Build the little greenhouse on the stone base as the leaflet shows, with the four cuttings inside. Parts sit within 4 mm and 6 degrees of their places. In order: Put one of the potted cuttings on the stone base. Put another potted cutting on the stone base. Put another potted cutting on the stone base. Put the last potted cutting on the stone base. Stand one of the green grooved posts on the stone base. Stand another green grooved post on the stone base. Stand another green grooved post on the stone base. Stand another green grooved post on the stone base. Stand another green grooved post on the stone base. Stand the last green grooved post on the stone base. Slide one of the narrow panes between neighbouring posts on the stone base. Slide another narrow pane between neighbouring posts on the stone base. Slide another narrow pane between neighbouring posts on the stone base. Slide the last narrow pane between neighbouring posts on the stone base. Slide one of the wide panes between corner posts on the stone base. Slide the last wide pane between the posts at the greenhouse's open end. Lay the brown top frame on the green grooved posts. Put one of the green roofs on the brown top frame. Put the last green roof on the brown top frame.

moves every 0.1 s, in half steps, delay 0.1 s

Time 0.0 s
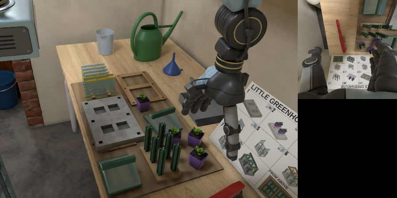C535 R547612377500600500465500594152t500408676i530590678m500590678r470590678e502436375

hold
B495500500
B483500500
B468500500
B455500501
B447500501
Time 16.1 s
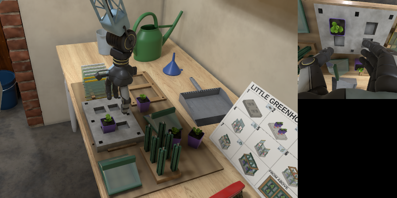C535 R482661471499600501461498592084t500445676i530552678m500553678r470552678e443493422

R562504582
R562510580499498498500
R561514578
R555522572501498497500
R544526559501496497500
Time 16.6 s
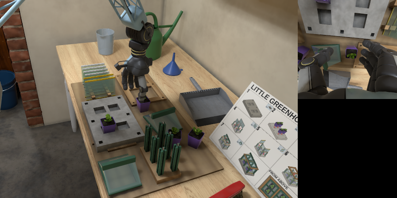C535 R498662493499600500459500591085t500445676i530552678m500553678r470553678e450506433

R527526535
R512524515
R503514503
hold
hold
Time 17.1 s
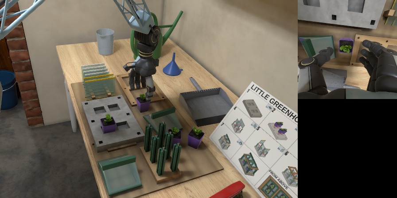C535 R504668502500600500457500590085t500445676i530552678m500553678r470553678e455515439

hold
hold
R501512497t500502500i500499500m500499500r500498500
R501526497t500506500i500495500m500495500r500495500
R503544497500502500500t500509500i500492500m500492500r500491500
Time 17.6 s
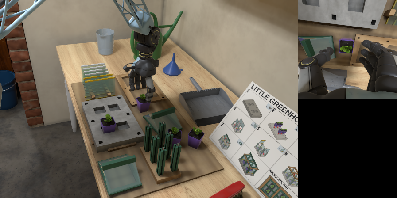C535 R504670501500600500457500590084t500445676i530552678m500553678r470552678e455515439

R503552497t500511500i500489500m500489500r500490500e511532519
R501548496500502500500t500512500i500489500m500489500r500489500
R501534497500502500500t500512500i500488500m500489500r500489500
R501516496t500501500i500499500m500499500r500499500
Rt500505499i500497499m500497499r500497499
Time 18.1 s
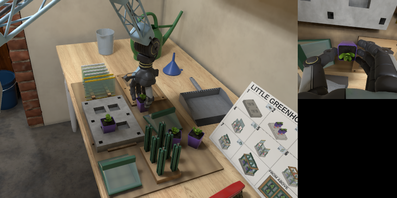C535 R505681501499600500459500591054t500460676i530537678m500538679r470537678e458523443

Rt500502500i500497500m500497500r500497500
R500500500t500505500i500495500m500495500r500495500
Rt500501500i500499500m500499500r500500501
Rt500505499i500498499m500498499r500499499
Rt500509498i500497499m500495499r500497499
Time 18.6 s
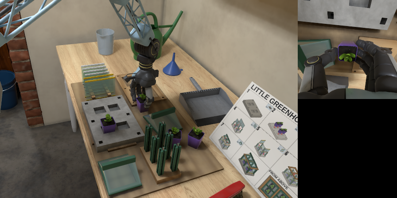C535 R505681501500600500459500591050t500463676i530534678m500536678r470535678e458523443

Rt500511498i500496499m500494499r500495499
hold
R500498500t500510498i500495499m500490498r500495499
R500488500
R499474496t500509498r500496499
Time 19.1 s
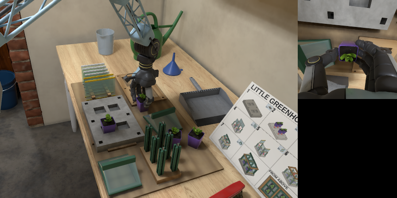C535 R505681501500600500459500591047t500466675i530531677m500536678r470532677e458523443

R489456481t500508499r500497500
R480444460501502502500i500497500m500491499r500498500
R468446439t500507499m500492499
R461456425503502501500i500498500m500494499
R454468416503502501500t500505499i500499500r500499500
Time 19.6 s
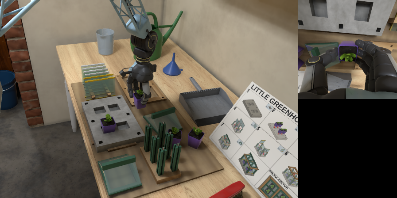C535 R500669491499600501460499591047t500465676i530531678m500536678r470532678e454512436

R453476413501504502500t500504499m500495499
R452484411r500501500
R455490412t500503499i500499500m500496499
R459500419501502502500
R464510432m500494499r500499500
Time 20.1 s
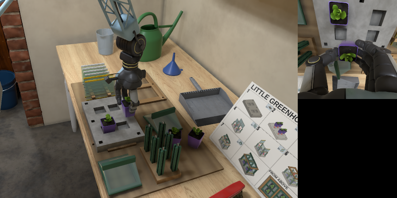C535 R488664468499600502461498592048t500465676i530531678m500536678r470533678e448498422

R477520457t500505499
R489520481498502501500m500493499r500498500
R497512492
R499504498m500494499
Rr500499500
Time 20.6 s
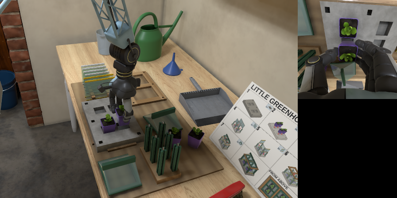C535 R484668460499600502463497593048t500465676i530531678m500536678r470532678e448496419

hold
Rt500504499
R500510500m500495499r500500499
R500522500
R500534500
R500536500502498499500t500505499m500494499r500499500
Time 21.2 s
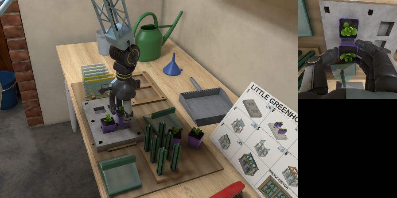C535 R484671460499600502463497593048t500464676i530531678m500536678r470532677e450498420

R500530500t500506499
R500520500i500498499
R500510500
hold
Rt500505499i500499500
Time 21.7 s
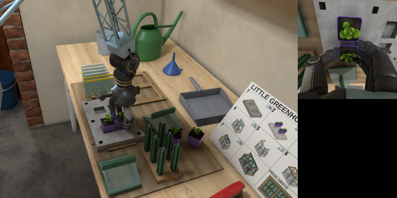C535 R484677460499600503462497592048t500465676i530531678m500536678r470532677e453502423

hold
Rt500504499m500495499
Rt500501500i500499500m500498500r500499500
R499498498t500499500i500500499m500501500r500501500
Ri500501500
R500498500t500499500m500501500r500502500
R500486500t500499500i500502500m500501500
R502468499500502500500t500497500i500504500m500503500r500503500
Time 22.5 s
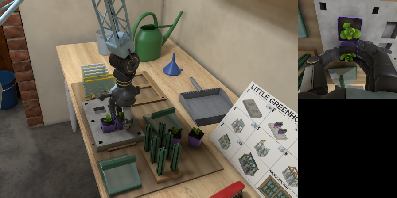C535 R484677460499600503462497593051t500463676i530532678m500537679r470533678e453502423

R509438497500508500500t500492500i500508500m500506500r500507500
R523416492500514500500t500488499i500510500m500508499r500510500
R544412487498518501500t500488499i500512500m500510499r500512500e464454464
R563418480498520501500t500489500i500512500m500511499r500512500
R578430475498522501500t500492500i500510500m500508500r500509500
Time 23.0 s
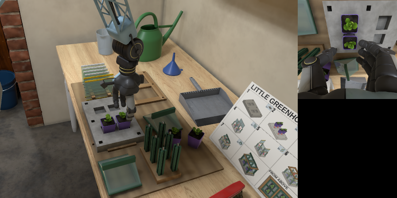C535 R489661458500600503471497596070t500453675i530543678m500546678r470544678e446492415

R591442469498522501500m500504500
R599458468498522501500
R603474467498522501500
R605490466498520501500
R605508466500520500500
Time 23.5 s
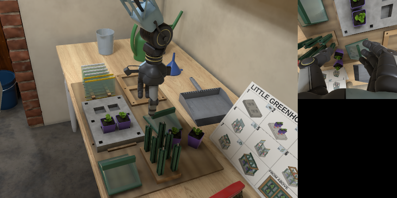C535 R513647451499600501490498600084t500446675i530553678m500553678r470552678e448491408

R597534469499522498500
R583556471497522499500
R555578483497518499500
R530586490499514498500
R509572497
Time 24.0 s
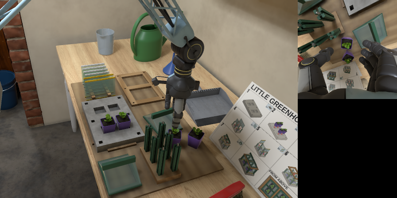C535 R536657443498600500509500600084t500445675i530553678m500553678r470552678e463505408

R500546500
R496522501
hold
hold
R500498500
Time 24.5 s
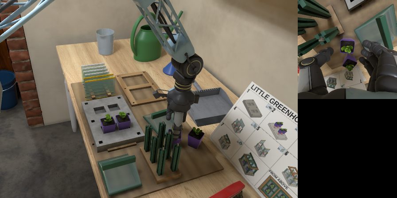C535 R537669443499600500512500599084t500445675i530553678m500553678r470552678e468512410

R500502500500502500500t500502500i500498500m500498500r500498500
R500512500t500506500i500495500m500495500r500494500
R500524500500500500500t500509500i500491500m500491500r500491500
R502542499t500511500i500489500m500489500r500489500
R502552499t500512500i500489500m500489500r500489500
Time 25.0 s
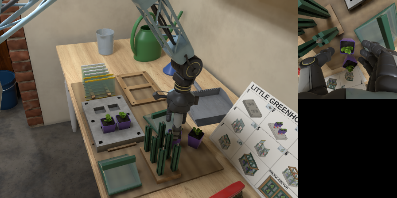C535 R537671443499600500513500599075t500450675i530548678m500549678r470547678e469514411

R499548498t500512500i500489500m500489500r500489500
R500532500t500501500i500499500m500499500r500499500
R500516500t500505500i500497500m500497500r500497500
Rt500502500m500498500
Rt500505500i500495500m500495500r500496500
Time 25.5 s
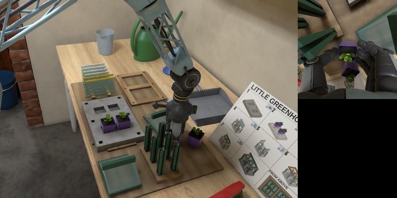C535 R537681443499600500513500599054t500461676i530538678m500538678r470537678e473520412

Rt500501500i500499500m500499500r500500501
Rt500505499i500499500m500498500r500499500
Rt500509498i500497499m500496499r500497499
Rt500511497i500496499m500495498r500495498
Rt500511498i500495499m500492498r500494499
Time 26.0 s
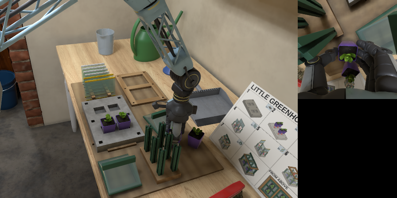C535 R537681443499600500513500599048t500465675i530534678m500536678r470533678e473520412

Ri500495499m500490498
R500496500
R500486500i500496500
R499468498t500508498i500497500
R499438498i500498500m500492499r500498500e473460495
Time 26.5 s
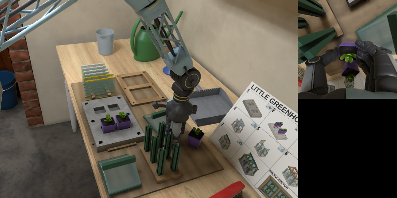C535 R537680443499600500512500599047t500466675i530531677m500536678r470531677e473519412

R498412501500498500500t500507499i500499500m500493499e461444492
R486398507500492500500t500506499
R471398514500488500500t500505499m500493499r500498500
R450412526501486502500t500505499i500499500m500494499r500499500
R429430539501484502500t500504499m500495499
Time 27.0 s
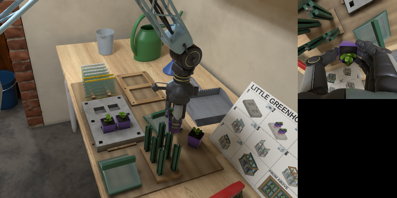C535 R534658444500600501508499600047t500465676i530532678m500536678r470531678e462505409

R415452547501484502500
R407468549500486500500t500503499i500500499
R404484552501486502500m500494499
R402496553501486502500t500504499
R403504550501486502500t500506499i500499500m500493499
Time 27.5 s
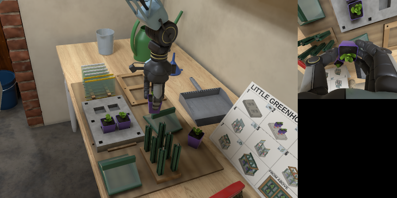C535 R512646456500600502494498600048t500465676i530532677m500536678r470532678e447492411

R401510551501486502500t500507498i500498500r500498499
R404516552500484500500
R405522550501484502500
R405528550501486502500m500492499
R407532549501486502500
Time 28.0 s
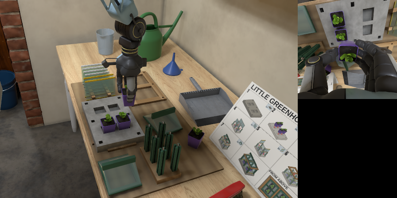C535 R486650470500600502480498598047t500465675i530532677m500536678r470531677e438488418

R407538549501484502500
R411542548500484500500
R418548543502486499500
R431550539503488501500
R455546522501492502500
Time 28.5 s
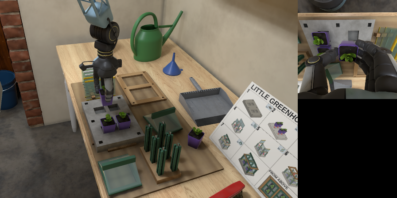C535 R462660482499600502467498594047t500465675i530532677m500536678r470531677e432491431

R480534509500496500500
R492516503
R500504500
hold
hold
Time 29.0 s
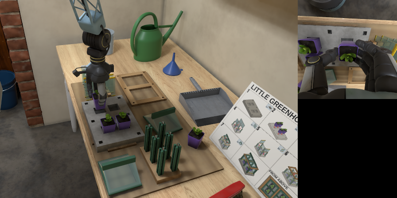C535 R456668486499600502463498593047t500465675i530532677m500536678r470531677e433495438

R500510500
R499524498500498500500
R499534498502498499500
R499536498
R499530498
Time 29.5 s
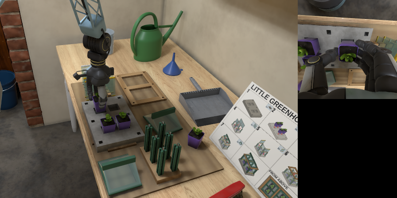C535 R456673485499600503463497593047t500465675i530532677m500536678r470531677e435498440

R500522500
R500510500
hold
hold
R500500500
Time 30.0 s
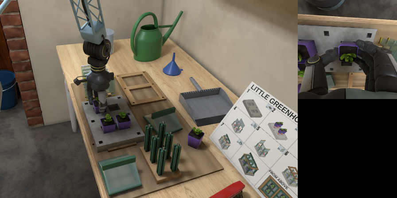C535 R456678485499600503463497593047t500465675i530532677m500536678r470531677e436502443

Rt500505499m500494499
Rt500502500i500499500m500498500r500499500
R500498500t500499500i500501500m500501500r500501500
hold
R500496500t500499500i500502500m500501500r500501500
R500486500t500499500m500501500r500502500
R499470498500498500500t500497500i500503500m500503500r500504500
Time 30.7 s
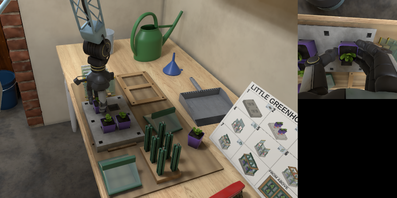C535 R456677485499600503463497593051t500463676i530533677m500538679r470533678e436501442

R501448497t500493500i500507500m500507500r500508500e481466470
R511434494500496500500t500488499i500510500m500509499r500511500e481458458
R537434485500492500500t500488500i500512500m500510499r500512500e498464446
R565444473500488500500t500488500i500512500m500510499r500512500e517476439
R586460466499486503500i500510500m500507500r500509500e534490440
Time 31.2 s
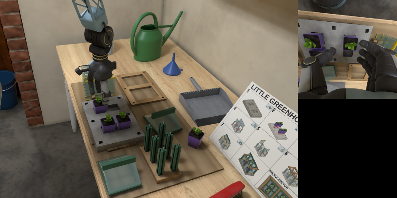C535 R461663483499600503458497591073t500452675i530545678m500548678r470546678e433493433

R594472461498484501500m500503500
R601480461498484501500t500497500
R600486459500486500500
R600490459500486500500
R600494459499484498500
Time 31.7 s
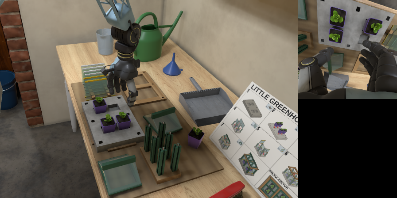C535 R486656473498600502446497584084t500445676i530553678m500553678r470553678e444493419

R601498461499484498500
R603500460499486498500
R602502458500486500500
R600504459500484500500
R600506459499484498500
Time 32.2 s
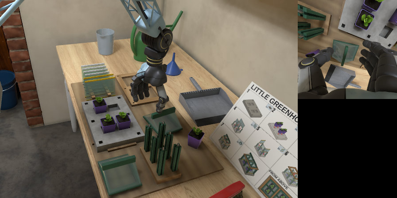C535 R513656463498600502434497575084t500445676i530553678m500553678r470553678e457500408

R601508461499486498500
R599512462499486498500
R600516459499486498500
R600518459499484498500
R597522462499484498500
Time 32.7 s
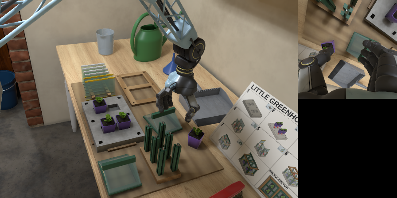C535 R540659452498600501424498565084t500445676i530553678m500553678r470553678e471511400

R588530465499486498500
R576536469501488497500
R547534482501492496500
R520528491
R503516501499498498500
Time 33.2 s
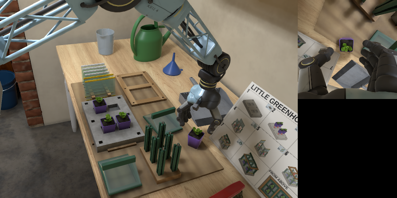C535 R559667445499600500418499557084t500445676i530553678m500553678r470553678e482527395

hold
hold
hold
R500498500
hold
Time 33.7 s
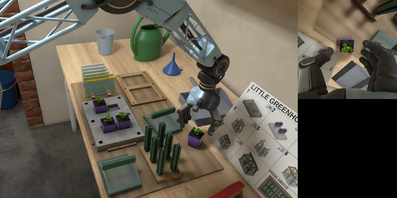C535 R559668445499600500417499556084t500445676i530553678m500553678r470553678e482528395

R500506500t500504500i500496500m500496500r500496500
R500518500t500507500i500493500m500493500r500493500
R499534498t500510500i500490500m500490500r500490500
R501548497500498500500t500512500i500489500m500489500r500489500
R499550496t500512500i500488500m500489500r500488500
R499542498t500511500i500489500m500489500r500489500
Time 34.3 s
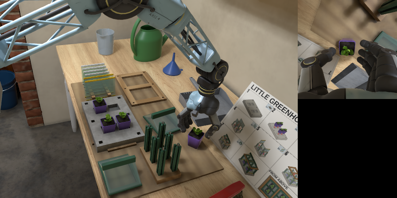C535 R559675444499600500417499556066t500454676i530543678m500543678r470543678e484532396

R499524498t500503500i500499500m500498500r500499500
R500510500i500500501m500499500r500500501
R500502500i500498500r500498500
Rt500503500i500498500m500498500r500498500
Rt500508498i500497499m500496499r500496499
